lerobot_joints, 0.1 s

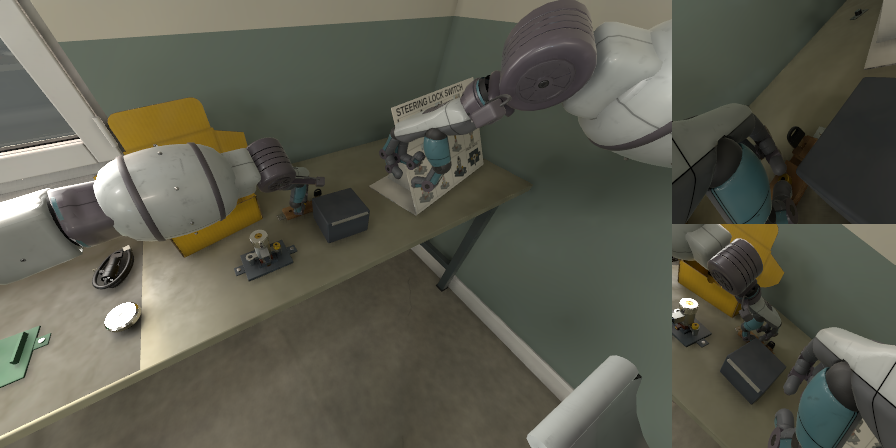R joints 140 93 -90 139 80 -68 35, 541 -347 202, 1 1 -100, 97 25 1, 10, tips 24 36 133, 26 79 135, 9 54 92. L joints 118 17 -94 95 48 -60 60, 781 -195 13, 5 -4 -100, -86 50 -6, 1, tips 25 -42 133, 28 -72 135, 9 -55 85. Torso joints 283. Base. Camera 249 -37 485, 63 -32 -71, -46 -89 0
{"right_j1.pos": 139.9, "right_j2.pos": 92.8, "right_j3.pos": -89.9, "right_j4.pos": 139.0, "right_j5.pos": 79.6, "right_j6.pos": -68.1, "right_j7.pos": 35.2, "right_grip.pos": 8, "right_thumb_x.pos": 24.5, "right_thumb_y.pos": 36.5, "right_thumb_z.pos": 133.0, "right_index_x.pos": 26.3, "right_index_y.pos": 79.4, "right_index_z.pos": 135.1, "right_middle_x.pos": 8.9, "right_middle_y.pos": 54.2, "right_middle_z.pos": 92.3, "left_j1.pos": 118.1, "left_j2.pos": 16.6, "left_j3.pos": -93.8, "left_j4.pos": 95.0, "left_j5.pos": 47.8, "left_j6.pos": -60.2, "left_j7.pos": 59.9, "left_grip.pos": 1, "left_thumb_x.pos": 24.5, "left_thumb_y.pos": -41.6, "left_thumb_z.pos": 133.0, "left_index_x.pos": 27.6, "left_index_y.pos": -71.5, "left_index_z.pos": 135.1, "left_middle_x.pos": 8.8, "left_middle_y.pos": -54.7, "left_middle_z.pos": 84.9, "t1.pos": 283.4, "forward.pos": 0.0, "left.pos": 0.0, "turn_left.pos": 0.0}

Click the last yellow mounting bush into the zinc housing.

{"right_j1.pos": 139.9, "right_j2.pos": 92.8, "right_j3.pos": -89.9, "right_j4.pos": 139.0, "right_j5.pos": 79.6, "right_j6.pos": -68.1, "right_j7.pos": 35.2, "right_grip.pos": 8, "right_thumb_x.pos": 24.6, "right_thumb_y.pos": 36.6, "right_thumb_z.pos": 133.0, "right_index_x.pos": 26.4, "right_index_y.pos": 79.5, "right_index_z.pos": 135.1, "right_middle_x.pos": 8.9, "right_middle_y.pos": 54.7, "right_middle_z.pos": 92.0, "left_j1.pos": 118.9, "left_j2.pos": 16.9, "left_j3.pos": -93.0, "left_j4.pos": 95.6, "left_j5.pos": 48.8, "left_j6.pos": -61.0, "left_j7.pos": 59.5, "left_grip.pos": 0, "left_thumb_x.pos": 24.3, "left_thumb_y.pos": -44.1, "left_thumb_z.pos": 132.3, "left_index_x.pos": 27.1, "left_index_y.pos": -69.5, "left_index_z.pos": 134.4, "left_middle_x.pos": 8.8, "left_middle_y.pos": -54.3, "left_middle_z.pos": 85.1, "t1.pos": 283.4, "forward.pos": 0.0, "left.pos": -0.1, "turn_left.pos": 0.0}
